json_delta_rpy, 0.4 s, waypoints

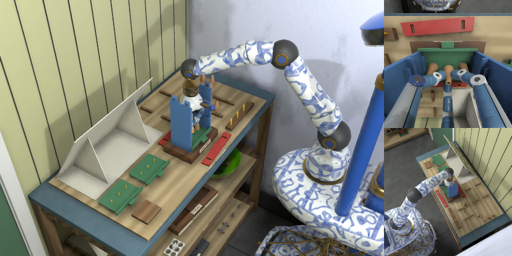R 566 122 120, -1 0 -100, 50 87 0, 11, tips 0 -13 146, 13 7 146, -11 6 147. Base. Camera -161 1245 1290, 40 -63 -67, -84 -54 0

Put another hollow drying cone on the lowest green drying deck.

{"arm": {"position": {"x": -0.1, "y": -1.1, "z": -1.9}, "rotation": {"roll": 0.0, "pitch": -0.3, "yaw": 0.0}, "grip": 0.00, "thumb": {"thumb_x": 0.0, "thumb_y": 5.7, "thumb_z": -2.7}, "index": {"index_x": -6.4, "index_y": -3.5, "index_z": -3.3}, "middle": {"middle_x": 6.4, "middle_y": -4.8, "middle_z": -3.8}}}
